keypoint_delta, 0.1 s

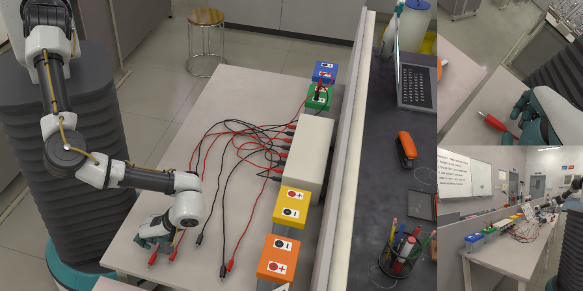R -172 1003 671, 0 100 0, -96 0 29, 11, tips 18 29 106, 18 65 108, 6 44 74, -10 40 66, -22 39 60. Base. Camera 1019, 0 67 74, 100 0 0

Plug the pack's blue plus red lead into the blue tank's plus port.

R498503500497500501505500498t500502499i500498499m500500499r500500500l500500500 B500500500
